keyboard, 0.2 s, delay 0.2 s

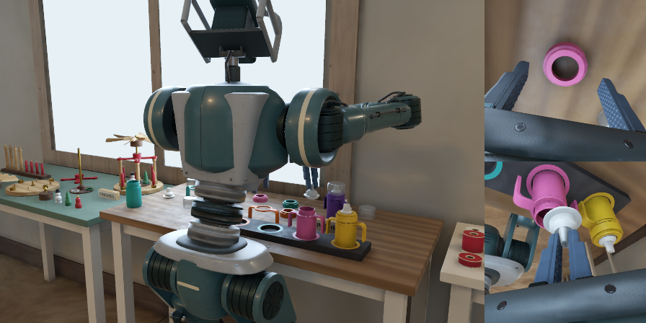R 207 311 1217, 8 90 -43, 98 0 18, 10. L 71 430 1626, 1 100 0, -53 0 -85, 82. Base. Camera 483, 0 19 98, 100 0 0

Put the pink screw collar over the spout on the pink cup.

R> a6 f3 s10 q16 x3
